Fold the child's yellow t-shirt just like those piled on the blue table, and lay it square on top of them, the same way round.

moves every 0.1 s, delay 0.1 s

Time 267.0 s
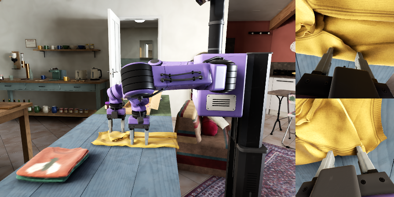C510 R461599506500600500400500508057e518512561 L493599467500600500600500492057e499516388

hold
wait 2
R501498501500500501490 L501493500500500500490
R501494501500500500490 L501485500500500500490
R501491501 L500478501
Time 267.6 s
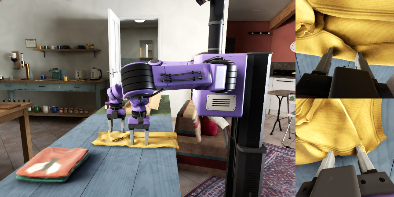C510 R461599506500600500400500508047e518512561 L493599467500600500600500492055e500515388

R502489500500500500503 L499477501500500500503
R502488500 L496478501e500492501
R502487500 L492481501e500495501
R501487500 L485483502e499497503
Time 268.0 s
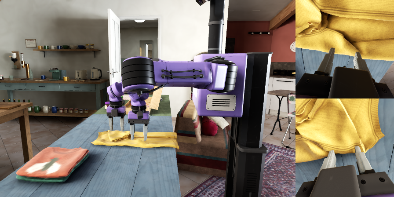C510 R460596506500600500400500508050e518510562 L493592467500600500600500492050e500511387

R501488500 L477486502e498498506
R499487501e498501496 L469486503e498499507
R498488501 L463487504e497500509
R495487501 L457489504e495503514
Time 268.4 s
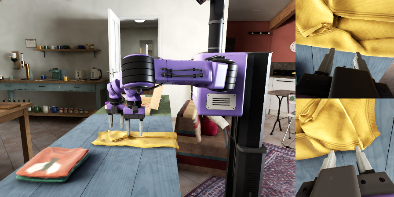C510 R460592506500600500400500508050e518507562 L486587467500600500600500492050e500510387

R491487501 L453489505e494504517
R488487501 L452492506
R487490501 L453495505
R486492501 L456497505
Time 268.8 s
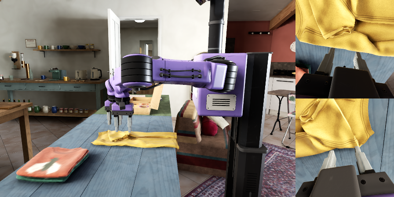C510 R458588506500600500400500508050e518507561 L473584469500600500600500492050e499510390

R486494501 L458499504
R486497501 L461501504e494511523
R487499501 L463502503e494513524
R487500501 L465503503e494514526
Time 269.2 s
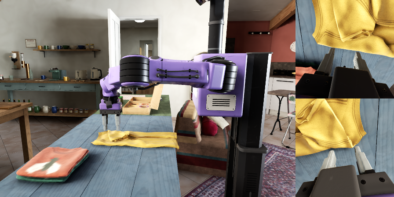C510 R453586506500600500400500508050e517507558 L459583470500600500600500492050e497510396

R488500501 L467504503e494514527
R489500501 L470506503
R490501501 L472506503
R491502501 L474507503
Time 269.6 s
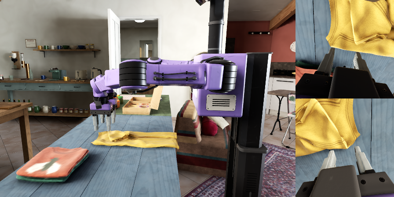C510 R448586506500600500400500508050e516508555 L448584471501600500600499492050e496513402

R492502500 L477506503
L484505502
hold
R500500501
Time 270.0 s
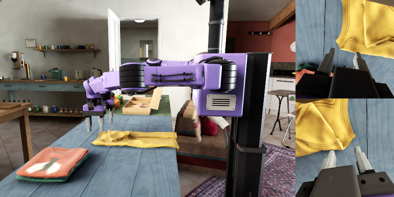C510 R445586506500600500400500508050e515510552 L440586472501600500600499492050e495515408

hold
hold
hold
R502505500 L502504500
R502510500 L502509500
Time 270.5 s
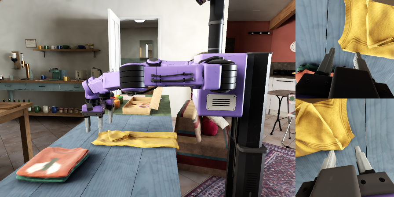C510 R445586506500600500400500508050e515510552 L439586472500600500600500492050e495516408

R502516500 L502515500
R501520501 L501520500
R500523501 L501523501
R500524501e497522486 L501524500
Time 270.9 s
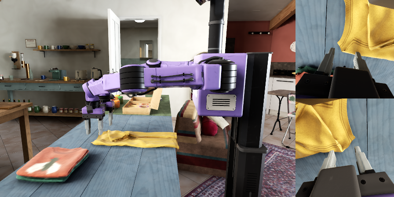C510 R445590506500600500400500508050e515512551 L439590472500600500600500492050e495517409

R501525501e497524486 L501524500e501520514
R502524501e497524487 L501523500
R502522500 L501521501
R501517501 L501518500
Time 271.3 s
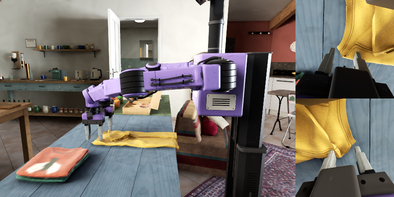C510 R444597506500600500400500508050e514516549 L439597472500600500600500492050e495521411

R502512501 L502512500
hold
hold
R501504501501500500500
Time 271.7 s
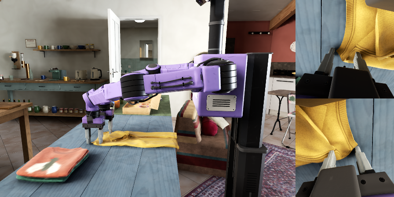C510 R444601506500600499400500508050e514519548 L439601472500600500600500492050e495524412

hold
hold
hold
R503504500500500501495 L503504499500500500495
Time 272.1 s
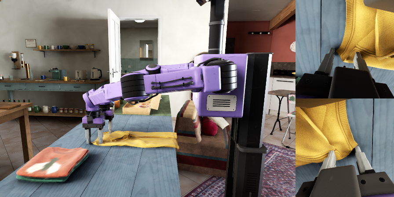C510 R444601506501600500400500508050e514519548 L439601472500600500600500492050e495524412

R505504500 L504504499
R506504500500500501495 L506504499
R506504500500500501495 L506505499500500501495
R507504500500500500495 L507504499
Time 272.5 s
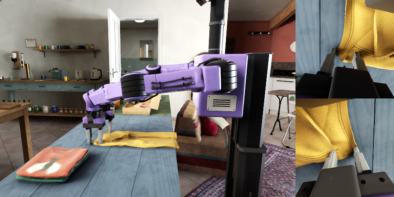C510 R445601506500600500400500508042e514519549 L439601472500600500600500492044e495524411

R507504500500500500495 L507505499500500501495
R507504500500500500495 L507505499
R507504500500500500495 L506505499500500500495
R506504501501500500495
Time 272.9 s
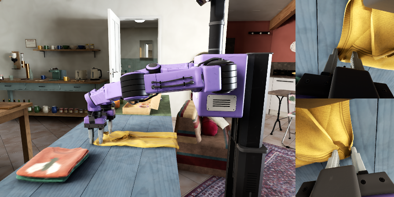C510 R446601506500600500400500508032e515518550 L441601472500600500600500492034e495523410

R504504501501500500495 L503505499500500500495
R503504501500500500495
R502504501500500500495 L502505499500500500495
R501504501500500500495
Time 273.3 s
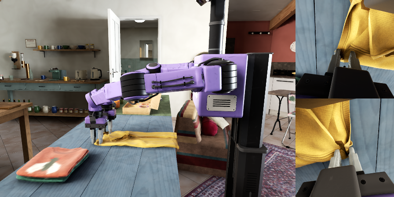C510 R447601506500600500400500508023e515517551 L442601472500600500600500492024e495523409

R501504501500500500495 L501505499500500500495
hold
R501504500500500500495 L500505499499500500495
hold
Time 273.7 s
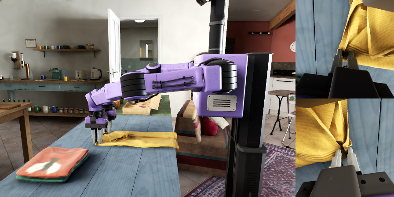C510 R447601506500600500400500508016e515517551 L442601472500600500600500492015e495523409

R501504500500500501496 L500505500499500500497
hold
R501504501500500500497 L501505499500500501497
hold
